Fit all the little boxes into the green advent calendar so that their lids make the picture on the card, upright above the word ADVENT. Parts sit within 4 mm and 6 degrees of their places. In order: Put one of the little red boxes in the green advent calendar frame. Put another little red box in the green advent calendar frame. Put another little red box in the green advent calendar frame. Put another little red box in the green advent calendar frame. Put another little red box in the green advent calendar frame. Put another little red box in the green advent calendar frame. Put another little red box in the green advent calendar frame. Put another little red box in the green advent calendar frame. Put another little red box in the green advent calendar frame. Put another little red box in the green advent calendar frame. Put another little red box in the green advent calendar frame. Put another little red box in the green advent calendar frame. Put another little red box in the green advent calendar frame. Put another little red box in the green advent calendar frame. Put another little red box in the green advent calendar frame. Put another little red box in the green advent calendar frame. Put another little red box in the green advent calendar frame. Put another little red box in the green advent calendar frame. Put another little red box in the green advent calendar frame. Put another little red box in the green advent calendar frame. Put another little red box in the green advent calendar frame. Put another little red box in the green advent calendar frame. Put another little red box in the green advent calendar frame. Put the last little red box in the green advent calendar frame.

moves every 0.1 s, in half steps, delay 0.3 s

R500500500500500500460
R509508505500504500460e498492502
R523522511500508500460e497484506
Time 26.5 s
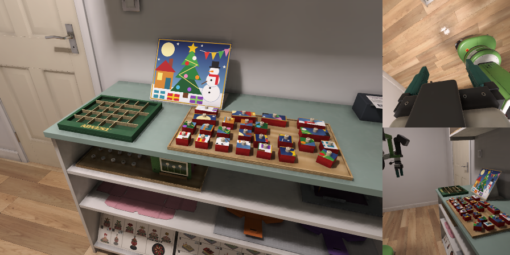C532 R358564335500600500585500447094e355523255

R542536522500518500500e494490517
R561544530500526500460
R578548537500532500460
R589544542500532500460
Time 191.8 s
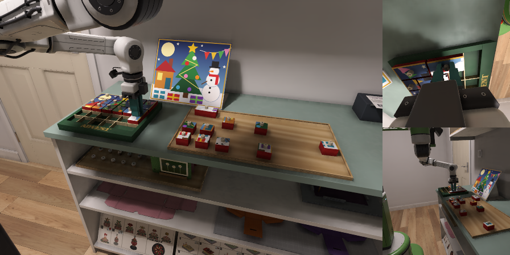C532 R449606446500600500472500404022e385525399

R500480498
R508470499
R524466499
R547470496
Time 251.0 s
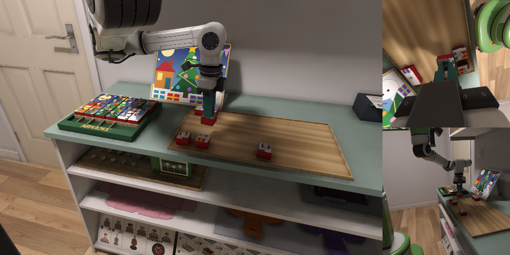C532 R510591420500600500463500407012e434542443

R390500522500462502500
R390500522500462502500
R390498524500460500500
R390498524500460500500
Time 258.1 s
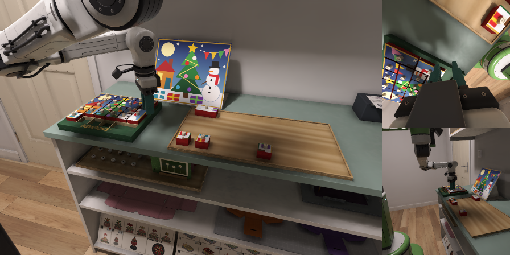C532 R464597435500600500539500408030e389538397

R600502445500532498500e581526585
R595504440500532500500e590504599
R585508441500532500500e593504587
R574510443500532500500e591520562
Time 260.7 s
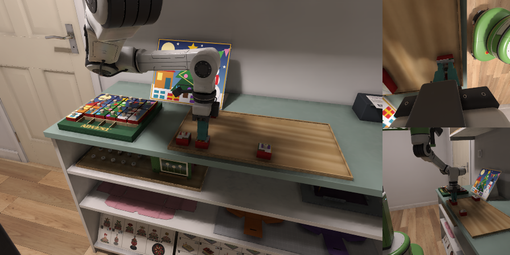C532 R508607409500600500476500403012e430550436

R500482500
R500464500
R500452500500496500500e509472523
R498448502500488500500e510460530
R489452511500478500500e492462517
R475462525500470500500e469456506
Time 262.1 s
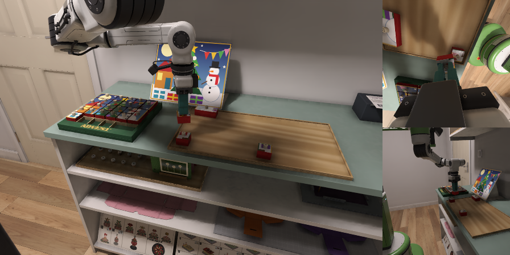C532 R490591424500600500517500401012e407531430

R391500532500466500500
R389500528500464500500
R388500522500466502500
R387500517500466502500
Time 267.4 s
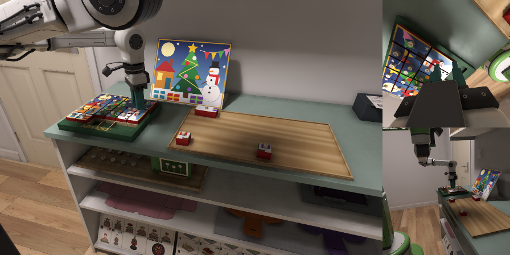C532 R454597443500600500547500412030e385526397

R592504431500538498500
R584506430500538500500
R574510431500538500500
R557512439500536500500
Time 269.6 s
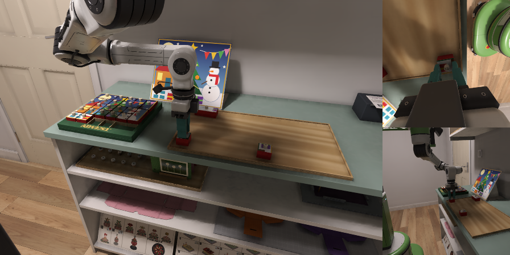C532 R493607413500600499476499403030e412540430

hold
hold
hold
hold
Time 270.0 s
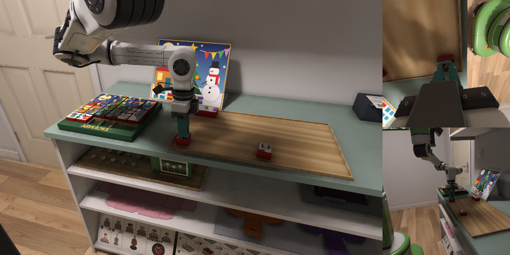C532 R493607413500600499476499403013e412540430

R500482500
R500464500
R498452498500494500500
R498448502500486500500
R492452513500476500500
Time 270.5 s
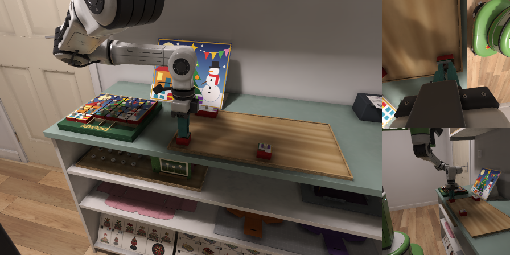C532 R493606413500600500476499403012e412540430

R480462528500468500500
R465474548500462500500
R453486564500462500500
R441494577500462500500
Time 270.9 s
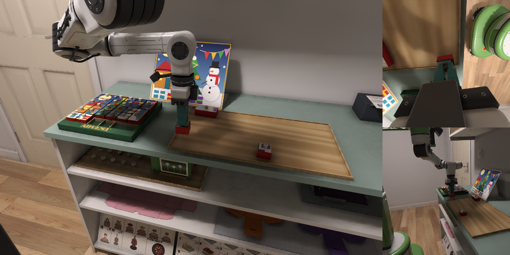C532 R492595414500600500486500401012e411536430

R432498584500462500500
R426498583502462500500
R421500578502462500500
R416500570502462500500
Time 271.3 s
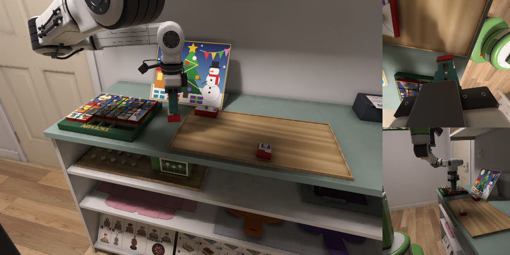C532 R483592427500600499514499401012e400532421

R409500561500464502500
R403500548500464500500
R397500535500462500500
R393500516502462500500e468486425
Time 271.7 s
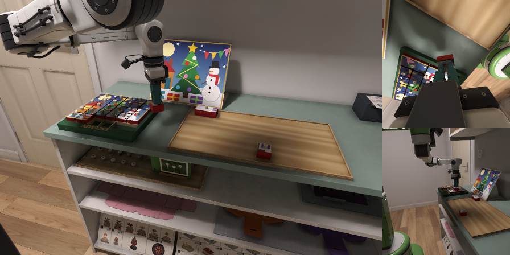C532 R466592444500600500541500409012e391528409

R391500500502462502500
R392500480500462502500
R397502468500462500500
R409506460500464500500
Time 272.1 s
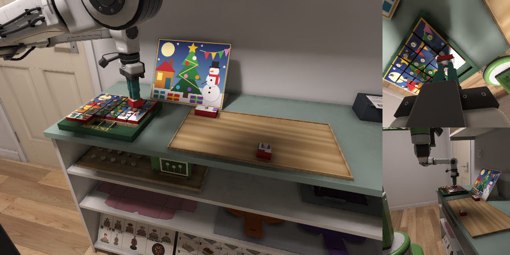C532 R444592452501600500564499424012e384526395

R421510457500464500500
R440510462500462502500
R457510472500464502500e500500456
R474508482498470500500
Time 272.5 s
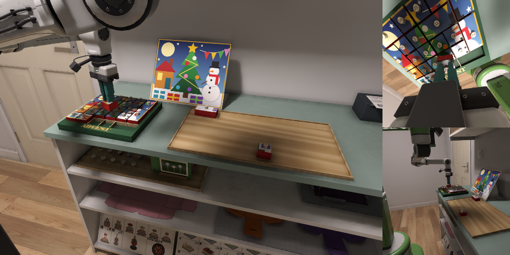C532 R422592446500600500583500444012e380525375

R485506490498478500500
R497504496500488500500
hold
hold
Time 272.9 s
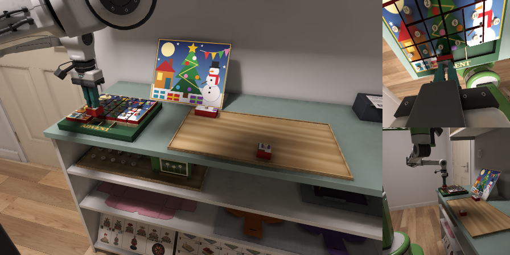C532 R412594440500600500595500467012e379526365

hold
R500510500
R500520500
R500526500
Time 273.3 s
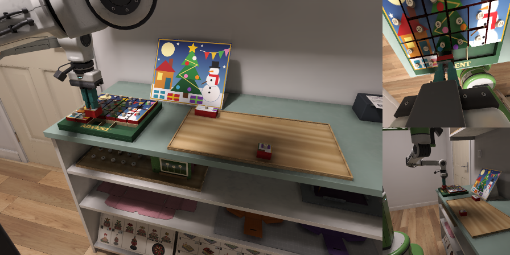C532 R412595439500600500596500473012e380527364

R500526500
R500524498
R500522498
R500520500
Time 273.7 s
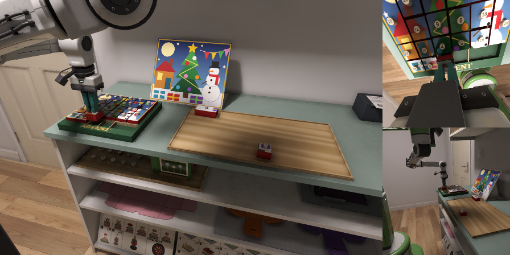C532 R412599439500600500596500472012e380529364

R500518500
R500514500
R500508500
R500504500
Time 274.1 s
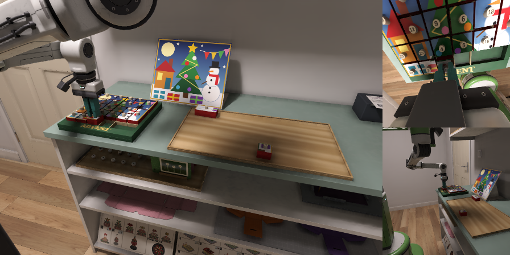C532 R412604439500600500596500472012e381531363

hold
hold
R500498500500500500510
R500498500500500500507
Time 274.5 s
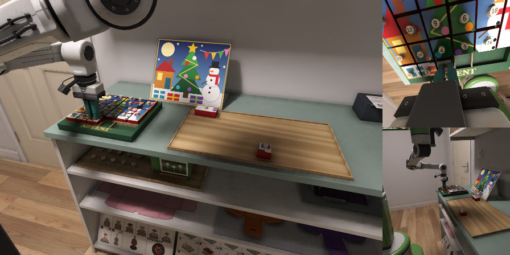C532 R412606439500600500596500472012e381533363

hold
R500500500
R500498500500500500511
R500486500
R502472498
R516466498
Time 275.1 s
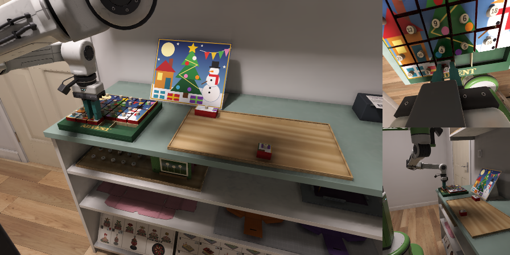C532 R412606439500600500596500472019e381533363

R537468497
R561476496e497494524
R582484493
R600492491500502500500
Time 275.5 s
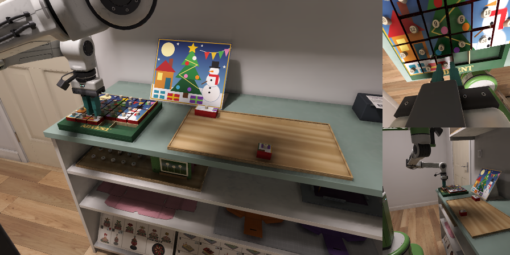C532 R413601439500600500596500472024e381530364

R610498490
R614500489
R615500487
R615500487
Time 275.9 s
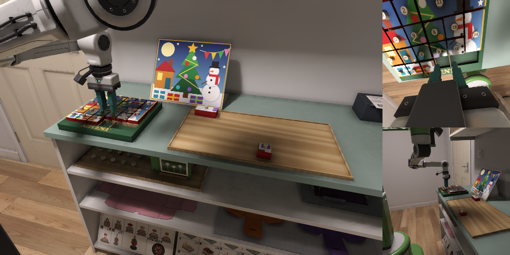C532 R429597437500600500596500472030e381532371

R615498487500502500500
R613498485
R613500483e557522606
R614500479e564510613
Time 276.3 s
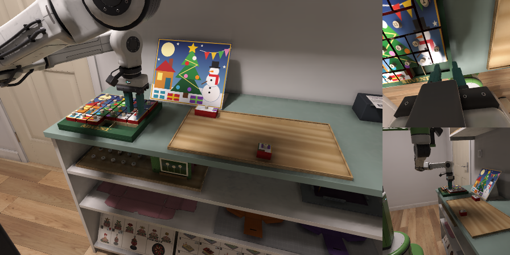C532 R454598435500600500596500472030e387540386

R612500478e573504617
R612500475e586502614
R611498472e598492612
R611498470500502498500e609506593
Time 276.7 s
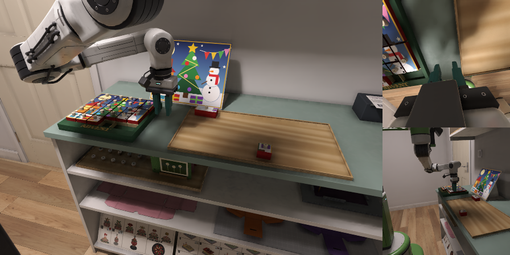C532 R478597431499600500596501471030e399546409

R609500466e618508582
R608500460e625504573
R606498458e630506558
R605500453e633496550
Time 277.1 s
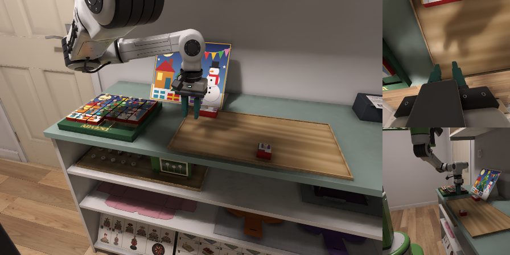C532 R502597425500600500596500470030e420546432

R604500449e634498536
R600502445500502500500e633512516
R596504442e625520498
R588508443e612518491
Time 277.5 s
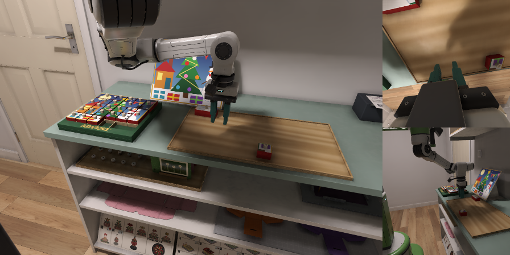C532 R525597416500600500595500470030e448547446

R576512445e595518484
R558514455e571516483
R542512469500502498500
R525510481
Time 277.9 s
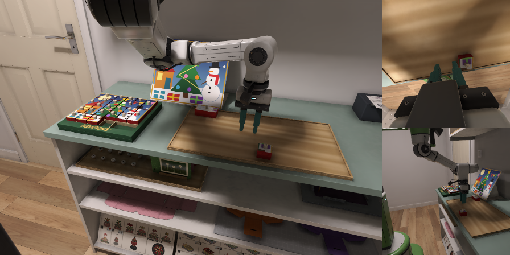C532 R545598404499600500595501469030e476549447

R511506489
R505502495
R502502498
hold
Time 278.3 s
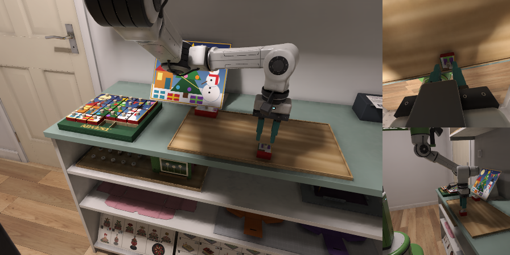C532 R555601396499600500595500469030e488552443

hold
hold
R500512498
R498526498
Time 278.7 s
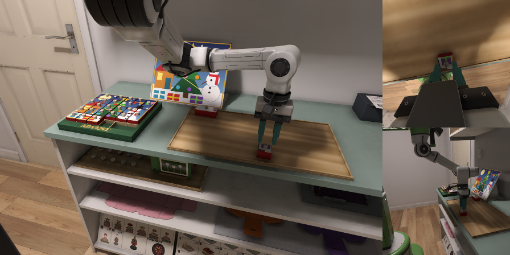C532 R556602396500600500595500469030e488552443

R498524498
R501516496500500500470
R500508498
R500504500
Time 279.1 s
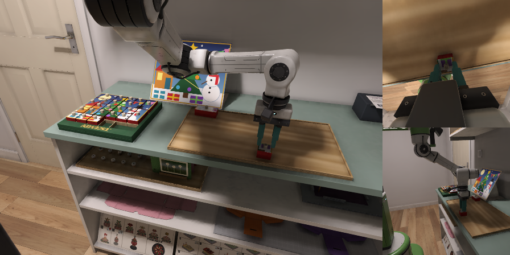C532 R556605396500600500595500469030e488554442

hold
hold
hold
hold
hold
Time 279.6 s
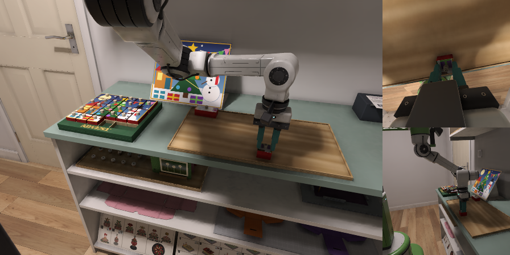C532 R556607395500600500595500469030e487555442

hold
hold
hold
R500482500
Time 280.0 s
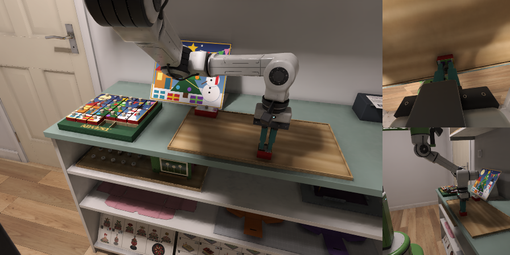C532 R556607395500600500595500469012e487555442

R500464500
R500452500500506500500e512472516
R496448499500512500500e515452526
R483450504500518500500e504442533
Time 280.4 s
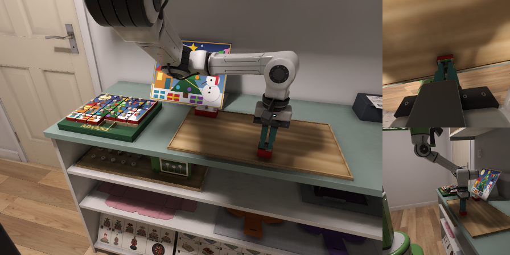C532 R556605396500600500595500469012e488554442

R466460510500526500500e480452530
R443474521498528500500e446468525
R421486530498530502500e416474525
R406494536500530502500e394476522
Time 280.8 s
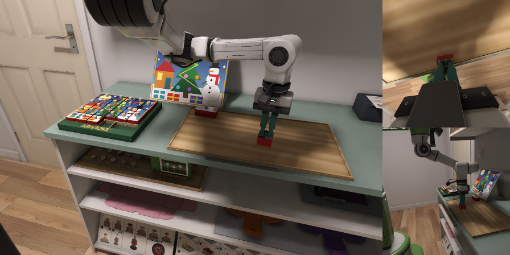C532 R553594396500600500591500459012e490546447

R398498541500530500500e375472514
R395500547500528500500e366466504
R395498547500528502500
R397498549500530502500
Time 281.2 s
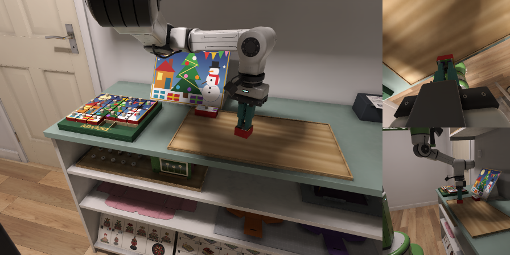C532 R536592403500600500580499440012e473539452

R396500551500530500500
R397500549500530500500e362436460
R397498549500530502500
R397498549500528502500e374448431
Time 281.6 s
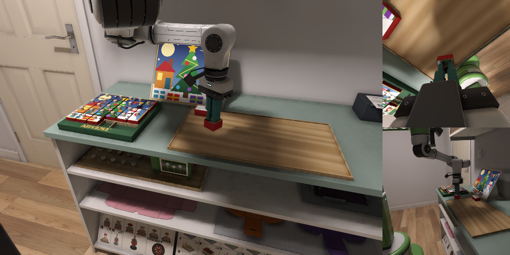C532 R514591413500600500565499424012e443531451

R395500547500528500500e373474407
R394500542502530500500e381494389
R392500540502530500500e395506377
R392500538500530500500e411502377
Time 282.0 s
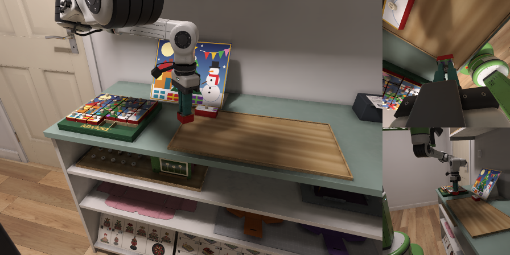C532 R491591424500600499547499412012e415519440

R391500534500530502500e427506379
R389500528500530502500e442488389
R388500522500530500500
R387500515502530500500
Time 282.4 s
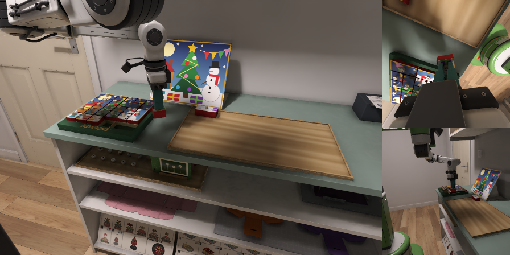C532 R468592433500600499527499404012e391518414

R388504509502530500500
R395506502500530500500
R406508498500530502500
R426510494500530502500
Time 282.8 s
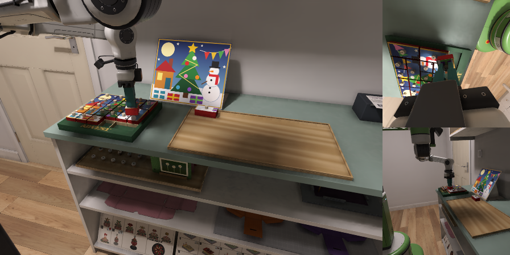C532 R444592437500600500505500400012e381513392

R448510495500530500500
R468508496500524500500
R484506498500518500500
R494502499
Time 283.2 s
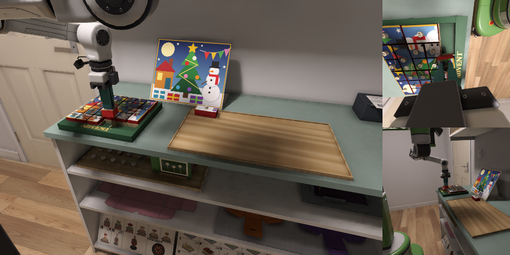C532 R426594436500600500483500401012e377507377

R498500500
R500500500
hold
hold
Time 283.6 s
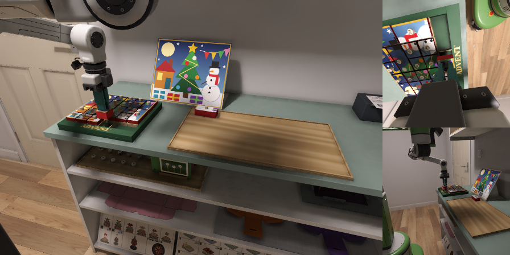C532 R422595436500600500472500404012e377506374

hold
R500510500
R500520502
R500526502
R500526500
R500524498
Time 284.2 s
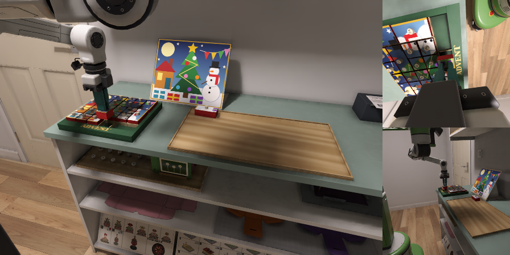C532 R422596436500600500473500404012e377507374

R500522500
R498520500
R500516500e499502504
R500512500
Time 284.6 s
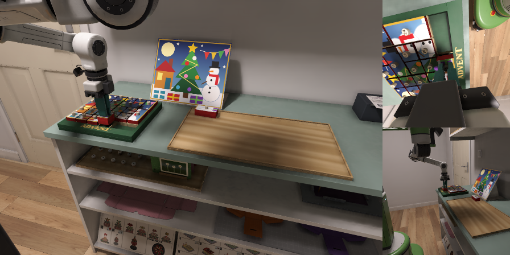C532 R423601436500600500473500404012e377511375

R500508500
hold
R500502500
R500500500
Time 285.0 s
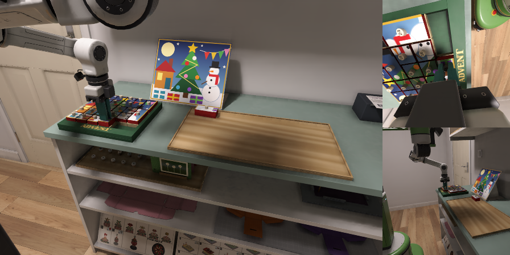C532 R422605436500600500473500404012e378512376

hold
R500498500500500500510
R500500500500500500507
hold
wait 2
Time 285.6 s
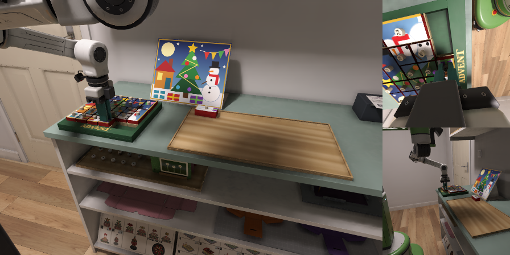C532 R422606436500600500473500404012e378513376

hold
R500496500500500500511
R500484500
R502472500
